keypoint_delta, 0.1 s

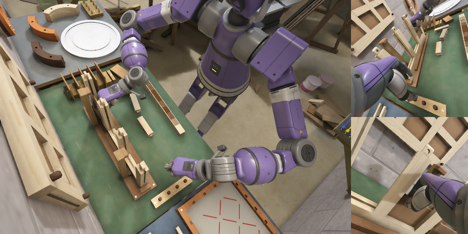R -205 781 466, -39 90 -19, -78 -43 -46, 0, tips 15 38 124, 16 58 126, 6 45 63, -10 43 56. L 131 745 200, 0 100 0, 97 0 -25, 46, tips 15 -16 125, 23 -77 126, 7 -77 125, -10 -40 66. Base. Camera 927, 13 85 50, 99 -15 0

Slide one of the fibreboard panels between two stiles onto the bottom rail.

R500501500503502503496498499t501498500i500502499m500500500r500500500 L500500500504500499495500501i500500500r500500499
